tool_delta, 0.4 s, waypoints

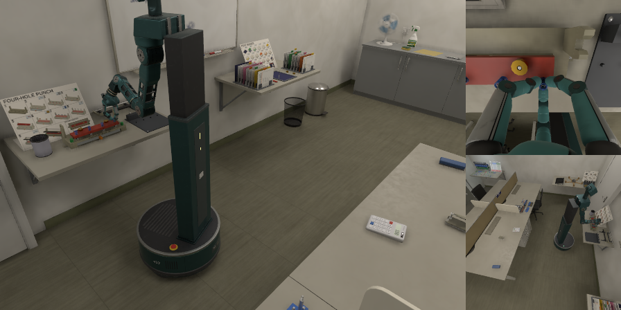R -714 864 1848, 0 100 0, 96 0 28, 10, tips 0 -13 152, 11 6 152, -12 7 152. Base. Camera 950, 1 52 86, 100 -2 0

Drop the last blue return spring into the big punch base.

R500500506501500500498i500500500m500500500 B500500500
